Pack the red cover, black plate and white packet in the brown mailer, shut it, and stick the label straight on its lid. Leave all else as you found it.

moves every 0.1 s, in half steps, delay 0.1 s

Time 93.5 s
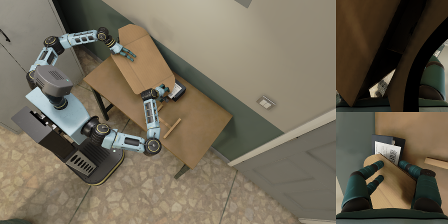C567 R526842421548574547463566434029t519476631i519521630m481520629r481473631e508807319 L460828471563572471570431481112t519570629i519430629m481430629r481570629e353803469

R489496515488498495500 L491522514491502481500
R488496516486498493500t499500500i500502501m500502501r500508499 L492524515491502481500
R488498513489498494500t500499500i500504501m500502501r500506499 L493522514493500482500i500540507
R491500511492498497500i500505501m500503501r500505499 L498514510
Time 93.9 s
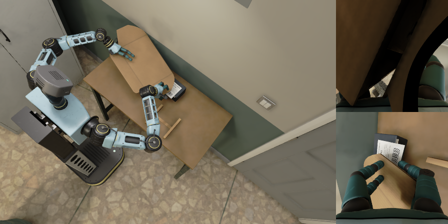C567 R525840423551575543467563430027t519476631i519520630m481521629r481473631e508807324 L458832473566567467567427486112t519570629i519430629m481430629r481570629e349807469

Ri500505501r500504500 Li500540507
Ri500502500m500498500r500506499
Rt500502500i500497500m500493499r500509499 L504496502502502490500
Rt500503500i500495499m500492498r500511498
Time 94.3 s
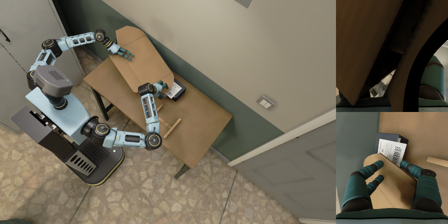C567 R524839424552575541468562428033t519475631i519525631m481524630r481473631e508808327 L457834474568565465566425488112t519570629i519431629m481430629r481570629e348808468

hold
R497506503497500500500t500502500i500498499m500499500r500509498 L503500503501502489500
R492504507493500498500t499500500i500502500m500502501r500507499 L501508507497502487500
R489500512490500495500t500499500i500504500m500503501r500506499 L496518511494502484500
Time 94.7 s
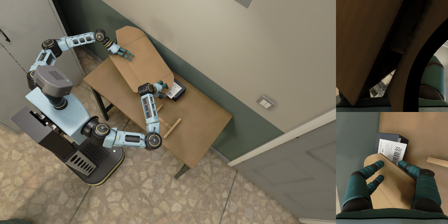C567 R524839424553574541469562428028t519476631i519520630m481520629r481473631e508808327 L457835474568565465565425488112t519570629i519431629m481430629r481570629e348808468

R488498516486498493500i500504501m500503501r500505499 L493524514493502482500
R486498517486498493500i500504501m500502501r500504500 L493526517491500481500i500539508
R486498517486498493500t500501500i500500501m500497500r500506499 L493526517490500482500
R486498517488498492500t500503499i500497499m501493498r500509498 L493528517490500482500
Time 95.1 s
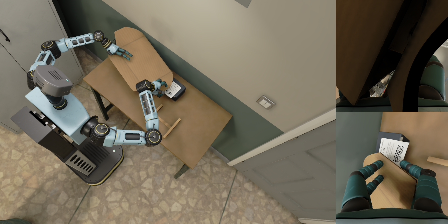C567 R523838426556574537471559424033t519475631i519525630m481524630r481473631e508808332 L455839476571559462562422493112t519570629i519431629m481430629r481570629e346811467

R486498517488498492500i500495499m501492498r500511498 L495528515491502481500i500538507
R486498517486500491500m501495499r500510498 L495528515491502481500
R486500517485500492500t500501500i500499500m501500501r500509499 L495528515491502481500
R488500516486500493500i500501500m501501501r500508499 L498526515493500482500
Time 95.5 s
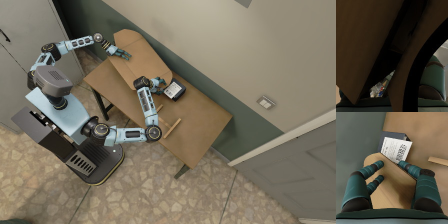C567 R521836429560573532475555421029t519476630i519521630m481520629r481473631e508808337 L453844478574553458558418499112t519570629i519431630m481430629r481570629e345816466

Ri500502500m501501501r500507499 L499516511495500485500i500537507
Ri500503500m501501500
Rt499500500m501501500r500506499
R498508501m501500500 Li500536507
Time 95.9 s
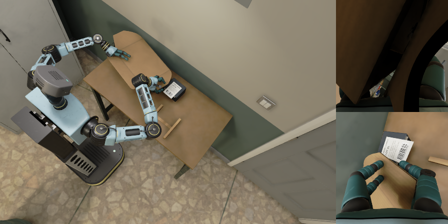C567 R520835430562573529476553418031t519475631i519523630m481523630r481473631e507807342 L452847479576549456555417502112t519570629i519431630m481430629r481570629e345818465

Rt500501500i500499500m501495499r500508499 L504496505502502490500
Rt500503500i500496500m501492499r500511498
Rm501493499
Rt500502500i500498500m501497500r500507499 Li500535507
Rt500500499i500502500m500501500r500502500 L497496505
Rt500498500i500504500m500504500r500499500 L491496505i500535506
